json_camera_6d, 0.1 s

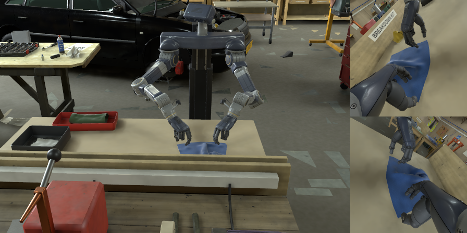R 39 128 1815, 2 91 41, 80 23 -55, 46, tips 13 16 123, 26 78 127, 5 76 126, -10 40 66, -22 40 59. L 245 124 1820, -1 91 42, 77 -26 58, 46, tips 15 -16 124, 24 -77 126, 6 -77 126, -10 -40 66, -21 -39 60. Base. Camera 1744, -1 -90 -43
{"right": {"position": [0.039, 0.128, 1.815], "rotation": [0.598, -0.344, 0.724, 0.801, 0.232, -0.552], "gripper": 0.046, "thumb": [0.013, 0.016, 0.123], "index": [0.026, 0.078, 0.127], "middle": [0.005, 0.076, 0.126], "ring": [-0.010, 0.040, 0.066], "little": [-0.022, 0.040, 0.059]}, "left": {"position": [0.245, 0.124, 1.820], "rotation": [-0.632, -0.327, 0.703, 0.775, -0.260, 0.576], "gripper": 0.046, "thumb": [0.015, -0.016, 0.124], "index": [0.024, -0.077, 0.126], "middle": [0.006, -0.077, 0.126], "ring": [-0.010, -0.040, 0.066], "little": [-0.021, -0.039, 0.060]}, "base": [0.000, 0.000, 0.000]}

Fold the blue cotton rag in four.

{"right": {"position": [0.039, 0.134, 1.818], "rotation": [0.599, -0.344, 0.723, 0.801, 0.232, -0.552], "gripper": 0.045, "thumb": [0.014, 0.017, 0.124], "index": [0.025, 0.076, 0.126], "middle": [0.006, 0.076, 0.126], "ring": [-0.010, 0.041, 0.065], "little": [-0.021, 0.039, 0.060]}, "left": {"position": [0.246, 0.131, 1.823], "rotation": [-0.633, -0.326, 0.703, 0.774, -0.260, 0.577], "gripper": 0.045, "thumb": [0.015, -0.016, 0.124], "index": [0.024, -0.076, 0.125], "middle": [0.006, -0.077, 0.125], "ring": [-0.010, -0.040, 0.066], "little": [-0.021, -0.039, 0.060]}, "base": [0.000, 0.000, 0.000]}
